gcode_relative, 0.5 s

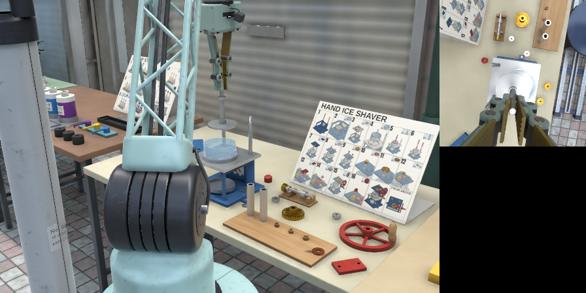R 484 -631 369, 0 -2 -100, 0 100 -2, 11. Base. Camera -507 412 686, 65 -68 -35, -73 -69 -3

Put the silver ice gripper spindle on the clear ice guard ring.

G91 G1 X-2.7 Y14.2 Z-34.7 A0.0 B0.0 C0.0 S0.0
